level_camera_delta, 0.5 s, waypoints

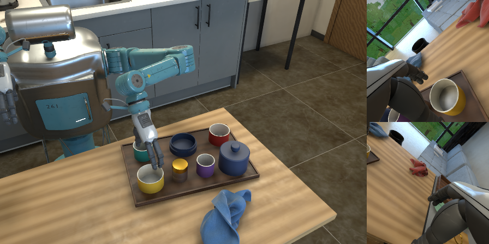R -494 575 781, 0 100 0, 31 0 -95, 96, tips 15 -12 123, 21 106 124, 4 106 125. L -103 704 726, 0 100 1, -56 -1 83, 96, tips 15 11 123, 21 -104 124, 4 -105 125. Base. Camera 823, 1 62 78, 100 -1 0

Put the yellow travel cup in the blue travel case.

R500500500 L504535470499494499500t500499500m500500500 B500500500
